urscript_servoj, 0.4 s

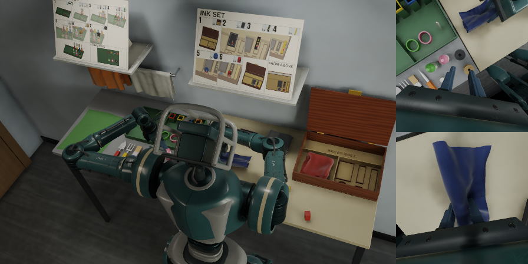R joints 73 -11 -97 64 77 -79 -12, 418 134 23, 0 1 -100, 100 -1 0, 30. L joints 90 98 -90 132 96 -76 -12, 316 347 181, 14 -21 -97, -70 -71 5, 31. Torso joints 429. Base. Camera -568 -419 1512, 56 36 -75, 39 -91 -15
servoj([1.2696, -0.1917, -1.6988, 1.1214, 1.3354, -1.3793, -0.2112]) # right
rq_move(186) # right
servoj([1.5746, 1.7156, -1.5786, 2.2964, 1.6708, -1.3339, -0.2061]) # left
rq_move(184) # left
set_torso([0.429])
set_base([0.000, 0.000, 0.0000])

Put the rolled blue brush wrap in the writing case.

servoj([1.2999, -0.1718, -1.6731, 1.1645, 1.3496, -1.4136, -0.1983]) # right
rq_move(193) # right
set_base([0.000, 0.000, 0.0001])
